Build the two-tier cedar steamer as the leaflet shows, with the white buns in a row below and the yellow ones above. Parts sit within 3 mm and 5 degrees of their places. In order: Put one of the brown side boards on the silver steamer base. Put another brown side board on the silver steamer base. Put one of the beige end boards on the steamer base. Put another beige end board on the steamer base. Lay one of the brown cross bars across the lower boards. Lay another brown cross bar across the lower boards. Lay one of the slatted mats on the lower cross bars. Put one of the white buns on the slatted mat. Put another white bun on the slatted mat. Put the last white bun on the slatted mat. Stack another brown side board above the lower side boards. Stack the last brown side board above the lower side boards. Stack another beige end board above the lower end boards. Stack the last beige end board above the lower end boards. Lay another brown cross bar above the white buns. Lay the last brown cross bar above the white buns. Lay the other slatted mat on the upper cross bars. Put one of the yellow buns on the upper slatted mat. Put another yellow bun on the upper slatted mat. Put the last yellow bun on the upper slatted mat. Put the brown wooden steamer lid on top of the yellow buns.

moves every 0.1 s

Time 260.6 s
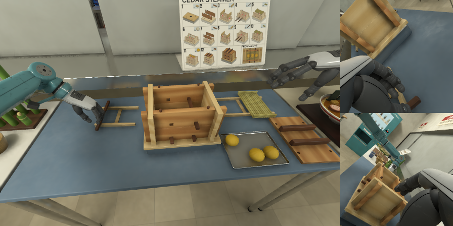C545 R585560336460591504409459508096t515488623i524601626m507606626e630536266 L423608349500600500400500496020t515471625i523435626m506436625e400553282 E495545

L501511500
L501522500
L501524500500501500500
L501519500
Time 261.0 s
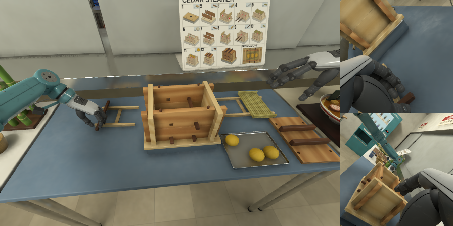C545 R585560336460591504409459508096t515488623i524601626m507606626e630536266 L423615349500600500400500496020t515471625i523435626m506436625e402556283 E495545

L500511500
hold
hold
hold
hold
L500500500
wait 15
Lt500496500i501503500m500503500
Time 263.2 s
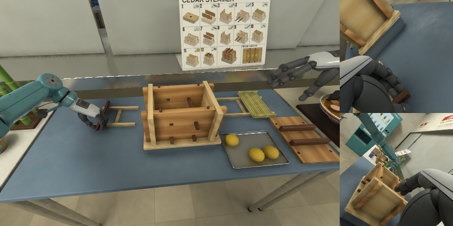C545 R585560336460591504409459508096t515488623i524601626m507606626e630536266 L423618349500600500400500497020t515471625i523435626m506436625e403558283 E495545

Lt500493500i501506500m500505500
Lm500505500
Lt500494500i500506500m500505500
Lt500499500i499506500m500505500
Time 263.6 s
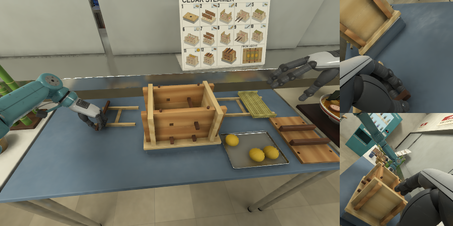C545 R585560336460591504409459508096t515488623i524601626m507606626e630536266 L423618349500600500400500497010t515465625i524441626m506440626e403558283 E495545

Lt500495498i499502499m500502499
Lt501490496i499503498m500503498
Lt502484495i499504498m500504497
L500499500i499506498m500506497
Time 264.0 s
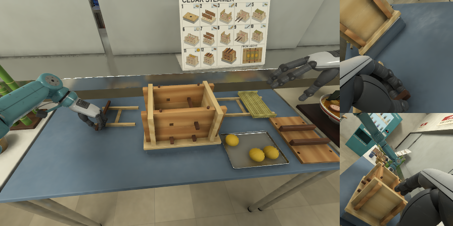C545 R585560336460591504409459508096t515488623i524601626m507606626e630536266 L423618349500600500400500497008t515464624i524441626m506441625e403558283 E495545

L501492497i499507498
L501483493
L500472490
L501464489
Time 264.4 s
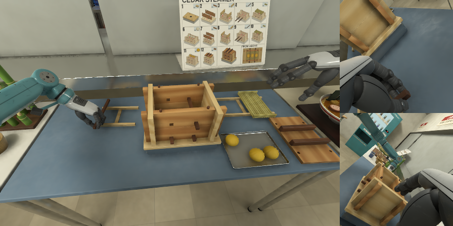C545 R585560336459591504409459508096t515488623i524601626m507606626e630536266 L423611347500600500400500497007t515463624i524442626m507441625e397555280 E495545

L501454492e483478491
L504448494e488474494
L518453485499499499500
L534463474
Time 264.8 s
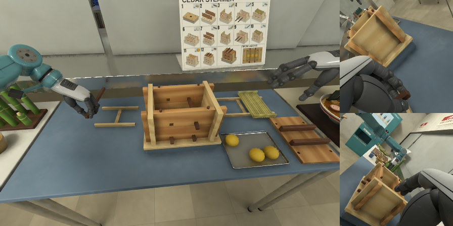C545 R585560336459591504409459508096t515488623i524601626m507606626e630536266 L427591342500600500400500496007t515463624i524442626m507441625e390546276 E495545

L544471465500499499500
L548476462500499499500
L550479460
L550480460499499498500e495490495
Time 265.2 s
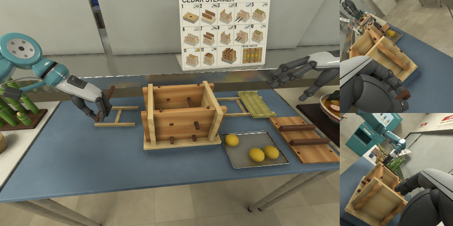C545 R585560336459591504409459508096t515488623i524601626m507606626e630536266 L447580327500600501400500495007t515463624i524442626m507441625e385543270 E495545

L550479461
L550479461500499498500
L551479461500499499500
L551479460499499499500
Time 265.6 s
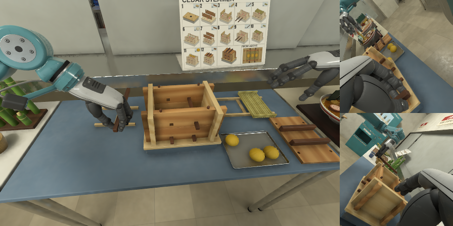C545 R585560336460591504409459508096t515488623i524601626m507606626e630536266 L468571310501600501400501493007t515463624i524442626m507441625e386538272 E495545

L551479461499499498500
L550479461500498498500e523478518
L550479461e527472519
L549480460
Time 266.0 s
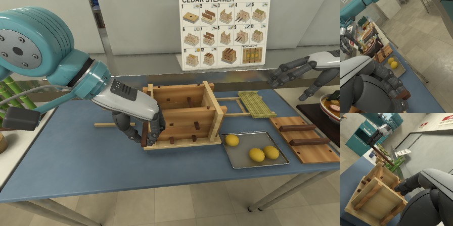C545 R585560336460591504409459508096t515488623i524601626m507606626e630536266 L490562293502600501400502491007t515463624i524442626m507441625e396529280 E495545

L547488462499499499500
L542499467
L526521480
L509539493
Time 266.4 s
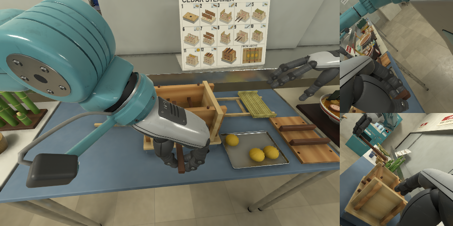C545 R585560336459591504409459508096t515488623i524601626m507606626e630536266 L507563280502600500401502490007t515463624i524442626m507441625e410522287 E495545

L500549499
L499548500e498528504
L500540500e499521502
L500528500
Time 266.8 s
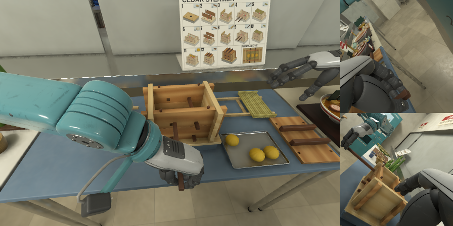C545 R585560336460591504409459508096t515488623i524601626m507606626e630536266 L507582280503600500401503490007t515463624i524442626m507441625e410533289 E495545

L500515500
hold
hold
hold
hold
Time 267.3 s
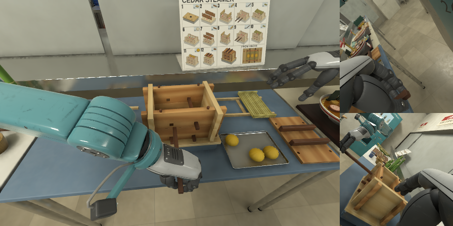C545 R585561336460591504409459508096t515488623i524601626m507606626e630536266 L507586280503600500401503490007t515463624i524442626m507441625e410536289 E495545

hold
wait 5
Lt503488496m499507497
hold
hold
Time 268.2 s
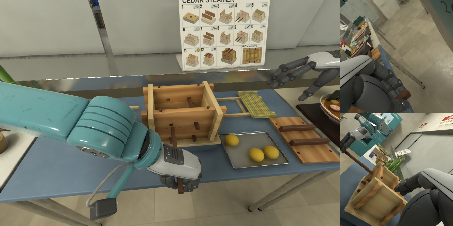C545 R585561336460591504409459508096t515488623i524601626m507606626e630536266 L507586280503600500401503490007t516464625i524441626m506441625e410536289 E495545

hold
hold
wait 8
L499502502500498499500
L499503504500496499500
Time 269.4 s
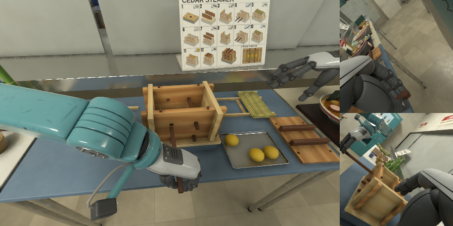C545 R585561336459591504409459508096t515488623i524601626m507606626e630536266 L507587281504600500401504488007t516464625i524441626m506441625e409536289 E495545

L499502503t501487496i498507497
hold
hold
hold
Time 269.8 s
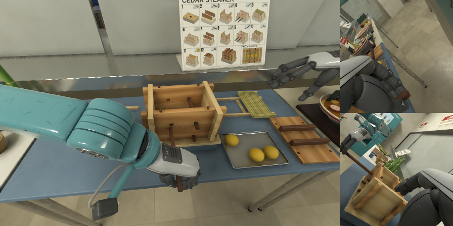C545 R585561336460591504409459508096t515488623i524601626m507606626e630536266 L507587281504600500401504487007t515464625i524442625m506441625e409537289 E495545

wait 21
Lt500487496i499506498
L500500500501500500500
L500500501503502500500
L500500502504503501500
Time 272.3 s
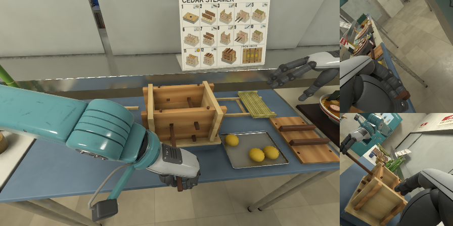C545 R585561336460591504409459508096t515488623i524601626m507606626e630536266 L507587281504600502401504488007t514464625i524442625m506441625e409537289 E495545

L500500504
L500500505
L499500506
L499500506
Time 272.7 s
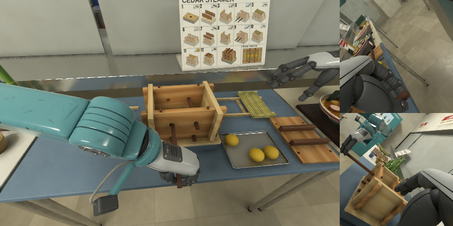C545 R585561336460591504409459508096t515488623i524601626m507606626e630536266 L506587283503600504401503489007t514464625i524442625m506441625e409536289 E495545

L499500506
L499500507
L500500500
hold
